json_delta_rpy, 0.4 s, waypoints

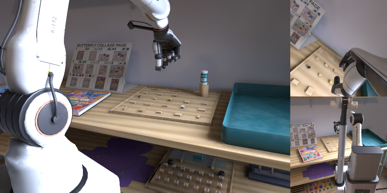R 683 158 155, 0 0 -100, 93 37 0, 24, tips 23 35 155, 24 98 157, 9 62 105, -14 57 94, -30 56 84. Base. Camera -88 -465 353, 69 66 -31, 68 -73 -4

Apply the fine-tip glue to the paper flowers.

{"arm": {"position": {"x": 122.0, "y": -83.3, "z": 3.0}, "rotation": {"roll": 0.1, "pitch": -0.5, "yaw": -1.3}, "thumb": {"thumb_x": -0.1, "thumb_y": -0.2, "thumb_z": 0.0}, "index": {"index_x": -0.1, "index_y": 0.0, "index_z": -0.1}, "middle": {"middle_x": 0.0, "middle_y": 0.0, "middle_z": 0.1}, "ring": {"ring_x": -0.1, "ring_y": 0.0, "ring_z": 0.1}, "little": {"little_x": 0.4, "little_y": 0.0, "little_z": 0.0}}}
